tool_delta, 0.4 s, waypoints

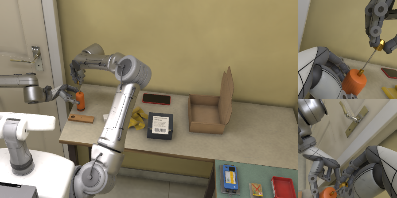R -276 1057 1340, 0 100 0, -71 0 70, 6, tips 17 38 134, 26 61 136, 7 60 135, -11 46 61. L -284 1171 1341, 86 50 -7, -9 1 -100, 34, tips 15 -26 134, 26 -76 135, 7 -76 135, -11 -47 60. Base. Camera 1241, 4 65 76, 100 -6 0

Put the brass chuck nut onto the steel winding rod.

R498500509500501471494t499509497i499495499m500497499r500499501 L492500504500499499486t505458482i497523493m499521492r500500500
